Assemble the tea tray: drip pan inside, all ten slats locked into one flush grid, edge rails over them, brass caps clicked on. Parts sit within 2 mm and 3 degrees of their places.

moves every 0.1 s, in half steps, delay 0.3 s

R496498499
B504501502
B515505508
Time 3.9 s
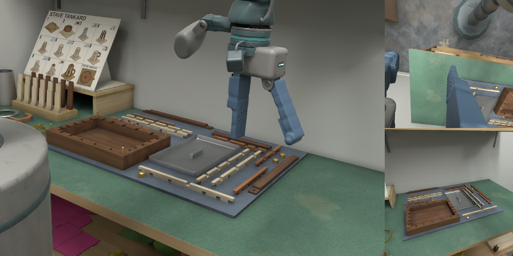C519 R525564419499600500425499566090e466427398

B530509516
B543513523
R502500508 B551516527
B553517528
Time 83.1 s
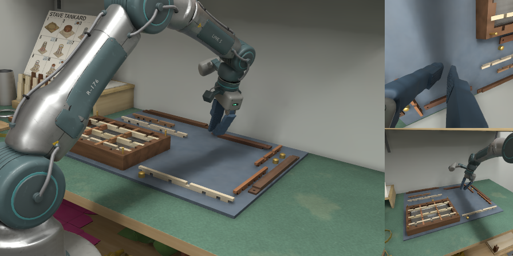C519 R527606549482595526453469583013e474513466

R590526466507462504500
R571540471507468504500
R543546482505480503500
R519542493502490499500
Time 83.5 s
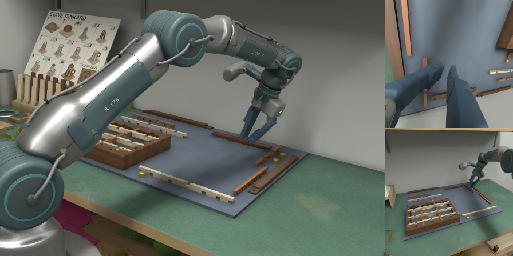C519 R549608541471593523430463561013e492528468

R503522497
R498506499
hold
hold
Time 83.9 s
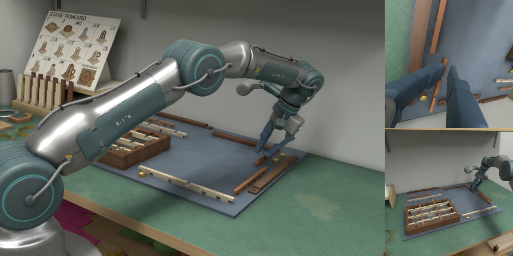C519 R558617538467592522423460550013e503542469

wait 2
R496498501
R494498502
hold
R494496500
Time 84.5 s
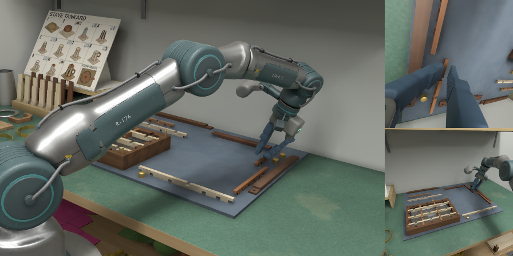C519 R558618538467592522423460550013e503543469

R496496499
hold
R498498499
R494506500
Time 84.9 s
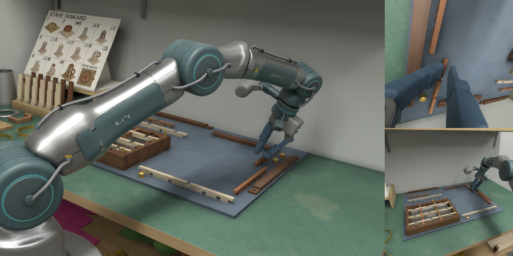C519 R557618538467592522423460550013e502542469

R490512503
R489516505
R490518503
R494518500
R496518499
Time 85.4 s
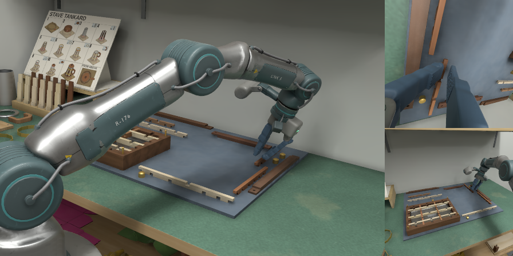C519 R557619539467592522423460550013e502542469

R496514499
R498512499
R498506499500500500500
R498504499
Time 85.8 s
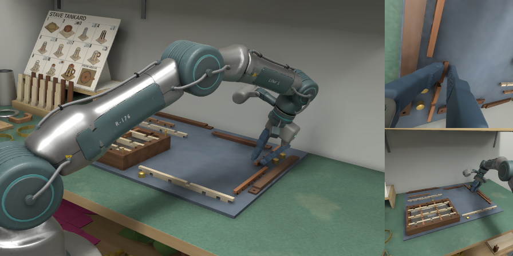C519 R556624539467592522423460550013e502543470

hold
R498498499500500500487
hold
hold
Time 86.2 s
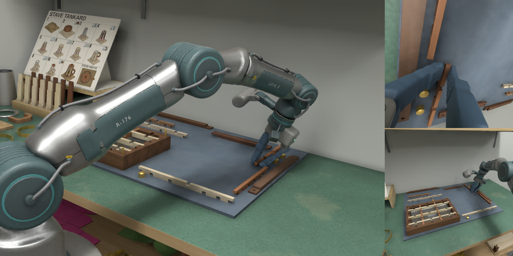C519 R556626539467592522424460551013e502544470

hold
hold
hold
R496482499
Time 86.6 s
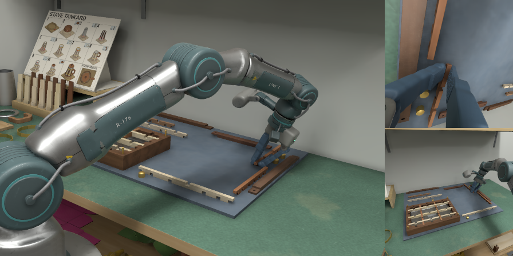C519 R556626539467592522424460551009e503544470

R494462500
R480436502
R457422504
R424424510
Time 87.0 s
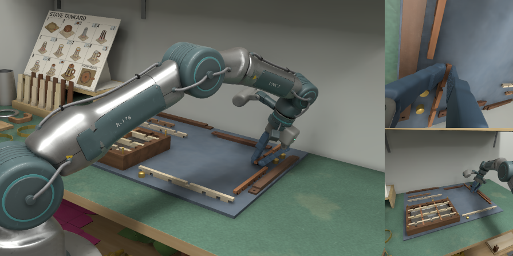C519 R556624539467592522424460551009e502544470

R396440513499500502500
R378460516
R374476518
R372486518499500502500
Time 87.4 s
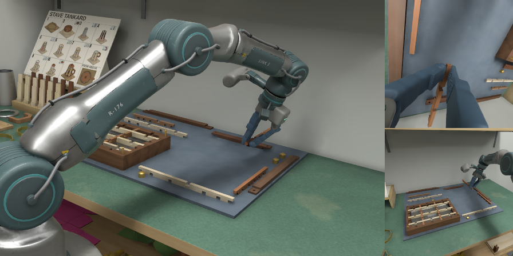C519 R545610541467592522424460551009e495532468

R372492518499500504500
R372496518
R371498516
R370496517501500504500
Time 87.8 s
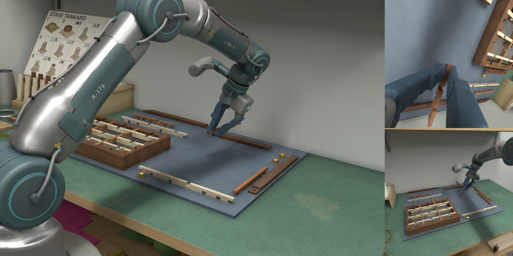C519 R519606545466591521424460552009e480516466

R371496516
R373496516
R374496518499500502500
R372496518
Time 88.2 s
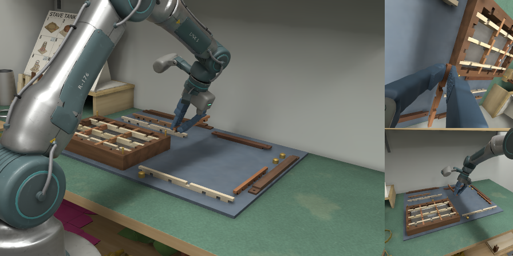C519 R492606549464591521425458552009e466507465

R372498518501500504500
R371498516501500504500
R373496516501500504500
R373496516
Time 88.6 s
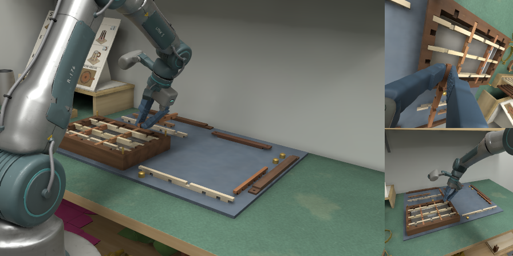C519 R465606553463591520426458552009e454502464

R373496516501500504500
R373496516
R378498516499500504500
R386502516
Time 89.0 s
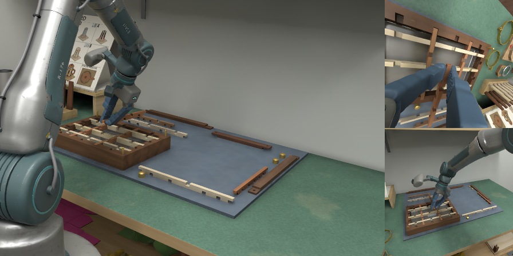C519 R438606556462590521426457552009e443500463

R402508514501500504500
R438518508
R476526503
R498518499
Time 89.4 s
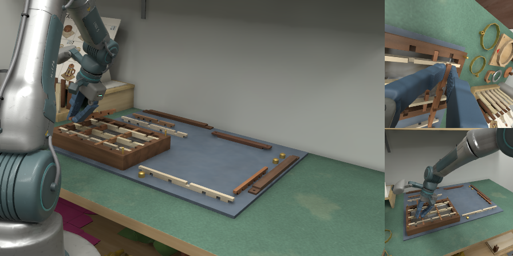C519 R413607560461590519427457553009e433500465

hold
hold
hold
R499498498
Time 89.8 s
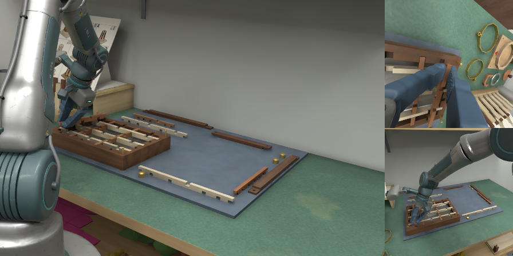C519 R407611561460589520428456553009e430501468

R501498498
R503498497
hold
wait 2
R501498496499498498500
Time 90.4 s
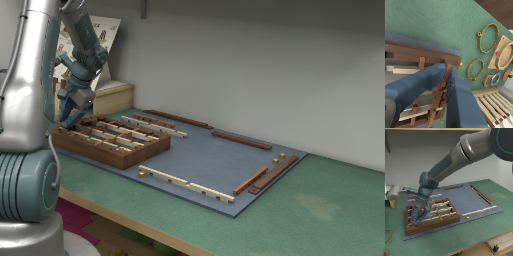C519 R407611561460589520427456553009e431501468

R500500494496498493500
R500502494495498491500
R501502498
R503502497499500498500
R501502498
